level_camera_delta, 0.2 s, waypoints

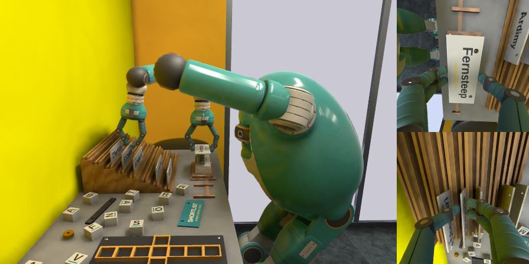R -247 280 967, -16 99 0, 99 16 1, 11, tips 0 -15 145, 12 14 147, -12 13 146. L 13 316 1016, 0 100 -1, -100 0 -1, 54, tips 0 36 145, 12 -35 147, -12 -35 147. Base. Camera 414, 0 24 97, 100 1 0

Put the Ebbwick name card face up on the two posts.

R499509500t500501500i500499500m500500500 L500506500500500500497t500498501i500502500m500500500 B500500500
